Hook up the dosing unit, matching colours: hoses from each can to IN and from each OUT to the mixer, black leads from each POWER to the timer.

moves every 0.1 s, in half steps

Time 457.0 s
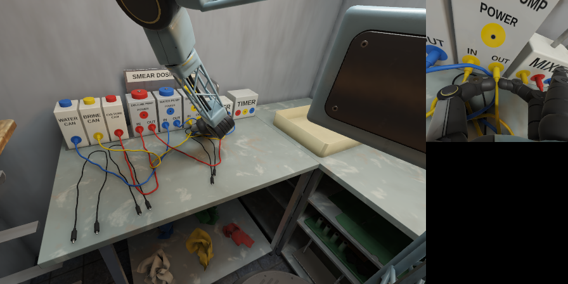C535 R500626468474545586586471541003t500485657i530617663m500511660r470615665e478497360

R488498528t500513494i500499501m500480489r500495504e501502502
R483496528
R481494530t500514494i500498501m500479488r500494504
R481498530t500514493m500478487r500495503
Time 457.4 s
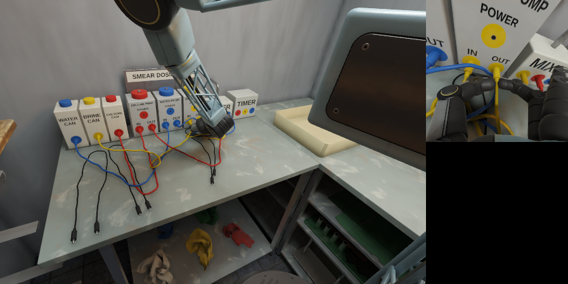C535 R500626468475545586586470541003t500485657i530616665m500511660r470614666e478498359

R485504529
R489502530t500515493i500502498m500477486r500493504
R493500531
R490496533t500516492i500505497m500476485r500493505
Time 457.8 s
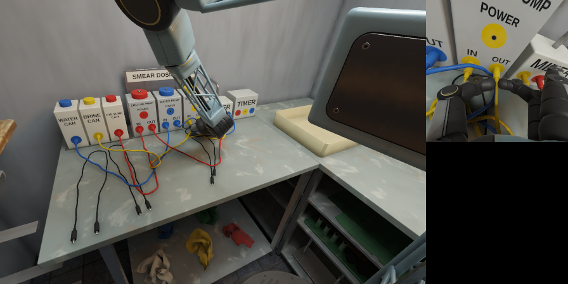C535 R500626469474545586586470541003t500485657i530609669m500511660r470614665e478498360

R489492532
R487494532t500517491i500504497m500474484r500494504
R488496528m500474483r500492505
R492498519t500518491i500498501m500473483
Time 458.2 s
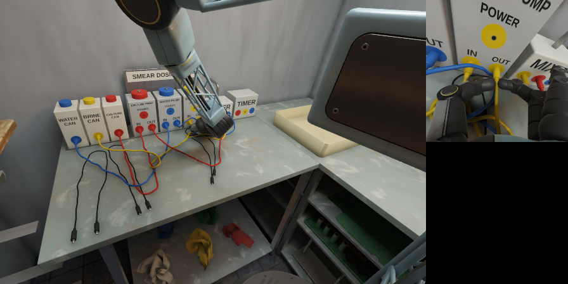C535 R500626469475545586586470541002t500485657i530613666m500511660r470614666e478498360

R497498512
R497498510t500519490i500497502m500472481r500492505
Rt500519488i500495503m500472479
hold
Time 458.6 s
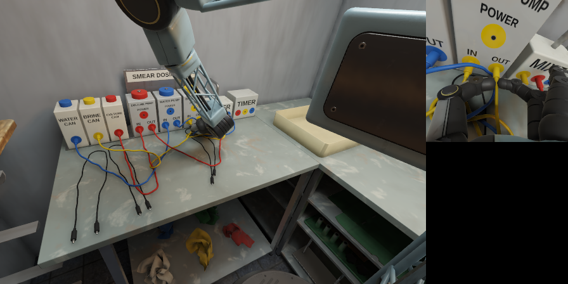C535 R500626468474545586586470541002t500485658i530610669m500510661r470613666e478498360

Rt500520487i500496502m500471478r500492505
R497500512i500497501
R498500506t500513492i500504497m500480486r500498501
R499500504t500501497i500513491m500497495r500507495
R499500502t500494500i500515489m500508499r500510492
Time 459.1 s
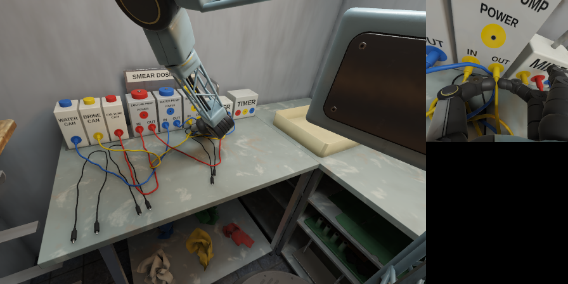C535 R500626468474545586586470541002t500485658i530610668m500510660r470614665e478498360

Rt500492500i500513491m500510499r500510492
R499498502t500492501i500508493m500511500r500508493
R499494498t500493501i500505496m500505501r500504497
R497482482496502499500t500494501m500501501e488478484
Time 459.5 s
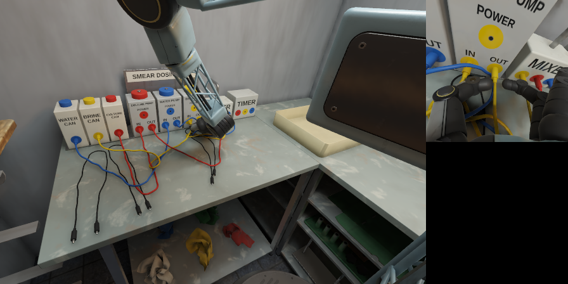C535 R500625469474545586587471541018t500479657i530622660m500521660r470624657e478497360

R496470465491502495500e479452473
R499464446479500487500i500504496e474422467
R503464432466500482500t500499501i500503497e481388480
R508468423461500478500t500502501i500503497
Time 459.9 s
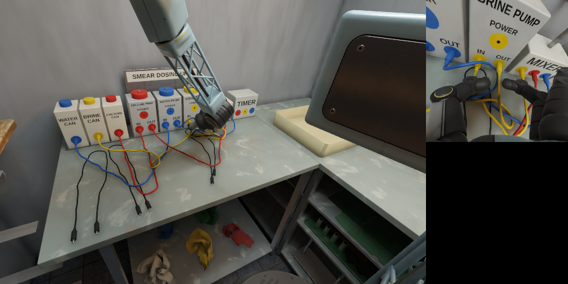C535 R500618458479559578584471545021t500475658i530622659m500520660r470625657e474481355

R512474418457500477500t500503500
R511476414457496477500
R514478410461486478500e531384530
R516484411466472480500
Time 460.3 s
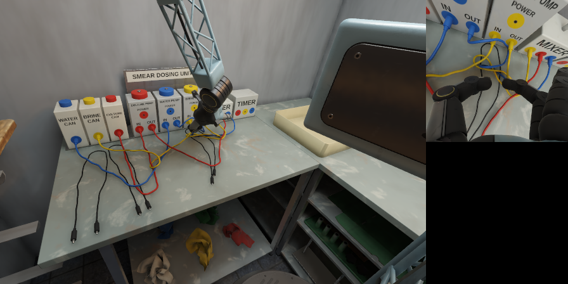C535 R503614439487581557577472557019t500478658i530622659m500520660r470625657e477455358

R514490425475454484500
R516496440482440491500e538464549
R515498450487432494500e534482547
R515500454490430497500e530498546
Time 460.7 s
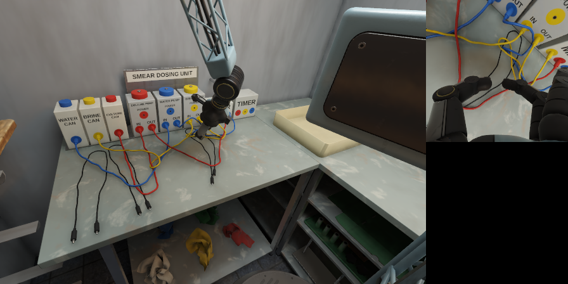C535 R505613425476589539545474586019t500478658i530622659m500520660r470625657e483447365

R514500458491428502500e526510545
R516502461493428504500e520520539
R515504463494428507500e520528539
R515504463493428510500e521534542
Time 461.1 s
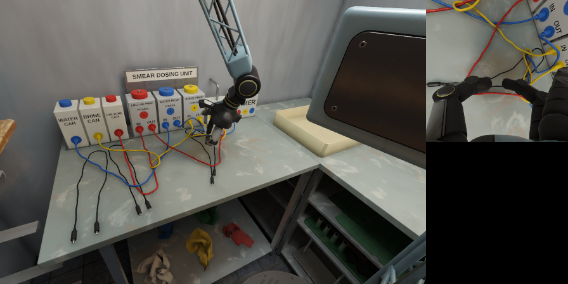C535 R508613417461590521501478598019t500478658i530622659m500520660r470625657e487451372

R515504465492428512500
R516506467490430514500
R516508467488430513500e524544540
R516508467485430514500e514550529
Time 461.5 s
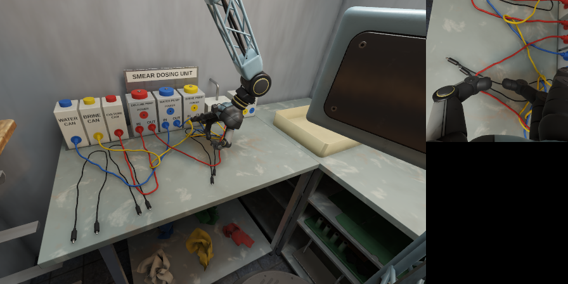C535 R510614408450586488447481583019t500478658i530622659m500520660r470625657e491458380

R513510468483430514500e512554524
R513510470482430511500e508554517
R511512468481430509500e496554501
R512512466482432505500
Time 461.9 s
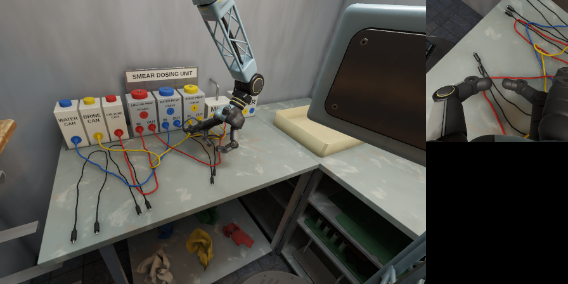C535 R513616400459578453414484547019t500478658i530622659m500520660r470625657e492470383

R511516464485436502500
R510518465489446501500
R507520469494464500500
R505518476498478499500
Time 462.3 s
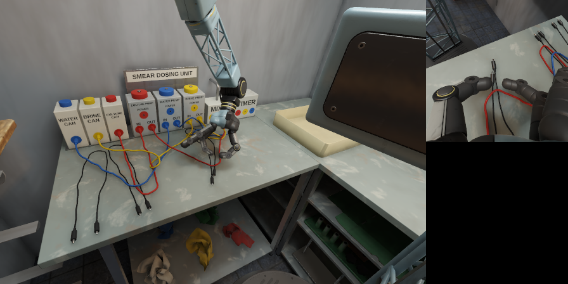C535 R515620392481573435402485512019t500478658i530622659m500520660r470625657e488478378

R501514488
hold
R500502500
hold
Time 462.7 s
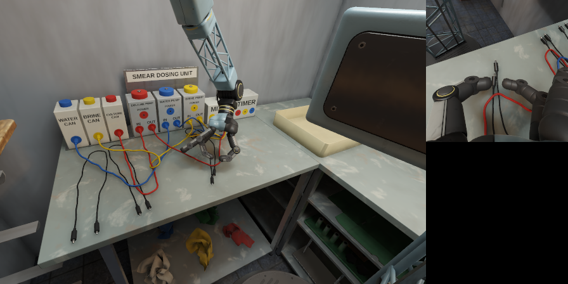C535 R516622391484573434401485508019t500478658i530622659m500520660r470625657e487480377

hold
R495514482505490497500
R490528462509482496500
R487538452512480495500
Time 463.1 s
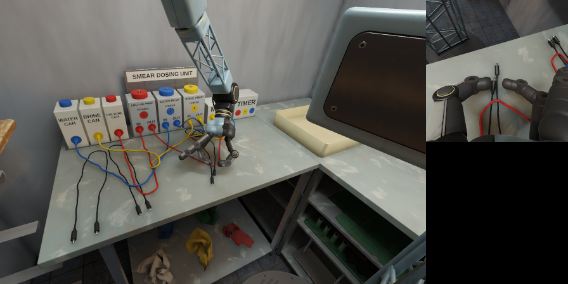C535 R515625387489576435401487501019t500478658i530622659m500520660r470625657e483481372

R488540457510480495500
R491538472507486498500
R496534486504494499500
R499526496
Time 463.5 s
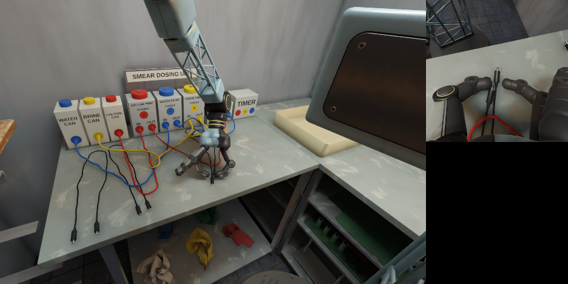C535 R513634380498579439401489490019t500478658i530622659m500520660r470625657e479486364

R498518499
R500512500
hold
hold
hold
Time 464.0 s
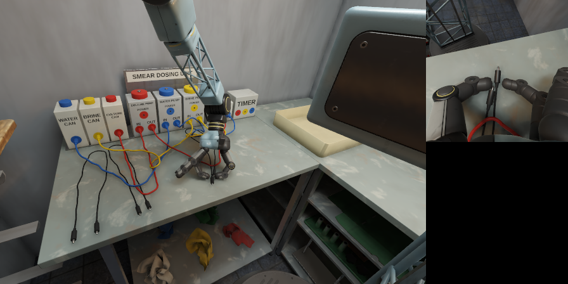C535 R513635380498579439401490490018t500479657i530622659m500520660r470625657e479487364

Rt500501502i500503498m500496500
Rt500503501m500495500
Rm500495500
Rt500503501m500495500
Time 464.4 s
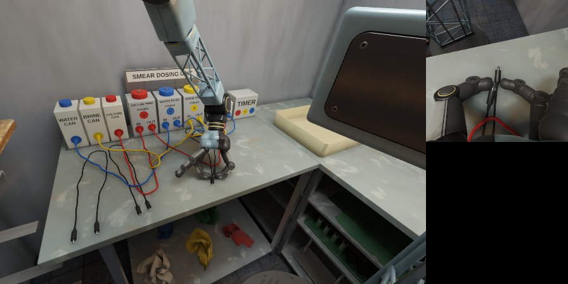C535 R513635380498580439401490490011t500481657i530624657m500515660r470625657e479487363

R496506499t500503501m500495500
Rt500503501m500495500
Rt500503501m500501500
Rt500499501m500498499
